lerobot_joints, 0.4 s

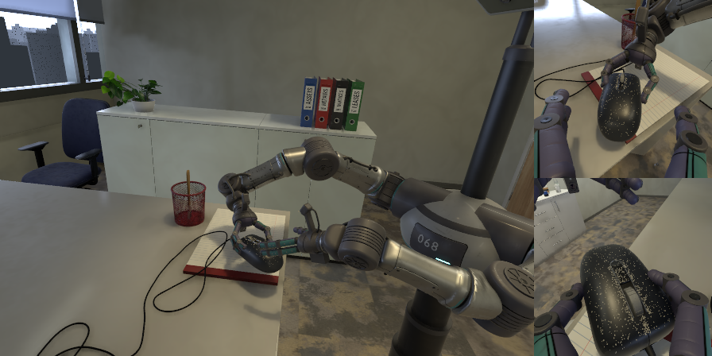R joints 122 18 -28 63 -103 97 143, 430 -239 81, 26 90 -36, 96 -28 1, 55, tips 0 -37 96, 8 25 96, -8 32 97. L joints 92 -2 108 56 114 47 -125, 420 -168 132, 13 -91 -41, -99 -14 0, 83, tips 0 50 96, 8 -49 97, -8 -49 97. Torso joints 401. Camera 776 201 469, -59 -71 -38, -78 62 6
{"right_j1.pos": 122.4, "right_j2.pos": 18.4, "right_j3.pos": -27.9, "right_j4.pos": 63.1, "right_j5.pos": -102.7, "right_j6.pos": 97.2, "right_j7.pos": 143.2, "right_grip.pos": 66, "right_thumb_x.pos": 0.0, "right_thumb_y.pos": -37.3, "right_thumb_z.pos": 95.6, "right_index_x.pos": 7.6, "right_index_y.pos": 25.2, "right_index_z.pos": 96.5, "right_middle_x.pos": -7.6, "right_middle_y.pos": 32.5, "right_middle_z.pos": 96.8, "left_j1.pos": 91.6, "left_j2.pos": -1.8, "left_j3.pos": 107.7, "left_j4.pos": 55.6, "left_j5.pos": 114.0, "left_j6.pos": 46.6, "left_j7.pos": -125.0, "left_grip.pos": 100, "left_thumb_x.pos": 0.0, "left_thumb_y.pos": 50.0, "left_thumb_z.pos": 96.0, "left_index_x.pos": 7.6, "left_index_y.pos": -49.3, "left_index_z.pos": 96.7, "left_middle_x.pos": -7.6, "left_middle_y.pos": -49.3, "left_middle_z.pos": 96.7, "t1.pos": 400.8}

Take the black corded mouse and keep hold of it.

{"right_j1.pos": 122.4, "right_j2.pos": 18.4, "right_j3.pos": -27.9, "right_j4.pos": 63.1, "right_j5.pos": -102.7, "right_j6.pos": 97.2, "right_j7.pos": 143.3, "right_grip.pos": 48, "right_thumb_x.pos": 0.0, "right_thumb_y.pos": -9.6, "right_thumb_z.pos": 91.4, "right_index_x.pos": 7.6, "right_index_y.pos": 5.1, "right_index_z.pos": 91.5, "right_middle_x.pos": -7.6, "right_middle_y.pos": 12.6, "right_middle_z.pos": 94.8, "left_j1.pos": 90.4, "left_j2.pos": -3.4, "left_j3.pos": 108.3, "left_j4.pos": 53.1, "left_j5.pos": 114.6, "left_j6.pos": 47.0, "left_j7.pos": -127.2, "left_grip.pos": 98, "left_thumb_x.pos": 0.0, "left_thumb_y.pos": 46.0, "left_thumb_z.pos": 97.0, "left_index_x.pos": 7.6, "left_index_y.pos": -47.3, "left_index_z.pos": 97.7, "left_middle_x.pos": -7.6, "left_middle_y.pos": -47.3, "left_middle_z.pos": 97.7, "t1.pos": 400.8}
